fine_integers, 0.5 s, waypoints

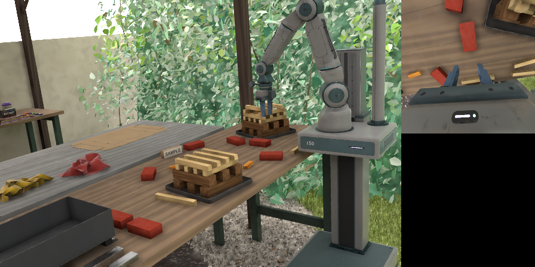R 70 -334 174, 1 0 -100, -99 11 -1, 44. Base. Camera 1814 643 585, -76 -61 -24, -61 79 -9
6982,-33372,17429,-20858,23392,-5,4385,0,0,0

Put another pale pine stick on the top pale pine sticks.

-4597,-30556,14767,-13077,28482,37,4385,1,0,4
